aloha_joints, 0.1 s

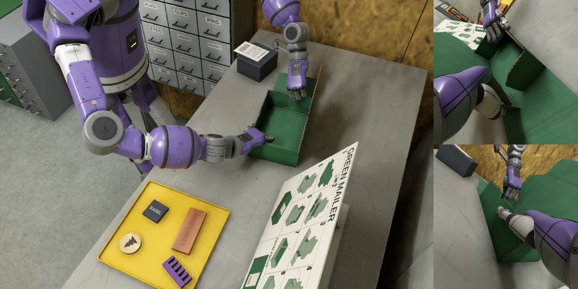R joints 67 37 -81 78 118 -22 -70, 517 -41 8, 21 30 -93, 34 87 36, 0, tips 67 94 80, 22 52 78, 5 56 84, -12 61 94. L joints 89 48 -102 76 113 -31 -72, 552 210 36, 28 10 -95, -22 97 4, 0, tips 3 -42 121, 18 -47 123, 7 -45 63, -10 -43 56. Torso joints 506. Base. Camera 799 -704 914, -35 53 -77, 87 50 -5
[1.554, 0.830, -1.783, 1.333, 1.964, -0.549, -1.254, 0.00, 0.003, -0.042, 0.121, 0.018, -0.047, 0.123, 0.007, -0.045, 0.063, -0.010, -0.043, 0.056, 1.168, 0.649, -1.420, 1.354, 2.052, -0.386, -1.216, 0.00, 0.067, 0.094, 0.080, 0.022, 0.052, 0.078, 0.005, 0.056, 0.084, -0.012, 0.061, 0.094, 0.506, 0.000, 0.000, 0.000]

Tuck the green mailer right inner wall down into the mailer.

[1.560, 0.822, -1.796, 1.330, 1.947, -0.544, -1.237, 0.00, 0.019, -0.076, 0.104, 0.023, -0.020, 0.104, 0.007, -0.045, 0.063, -0.010, -0.043, 0.056, 1.117, 0.626, -1.377, 1.301, 2.079, -0.414, -1.268, 0.00, 0.065, 0.096, 0.080, 0.022, 0.054, 0.082, 0.005, 0.057, 0.087, -0.012, 0.056, 0.089, 0.505, 0.000, 0.000, 0.000]
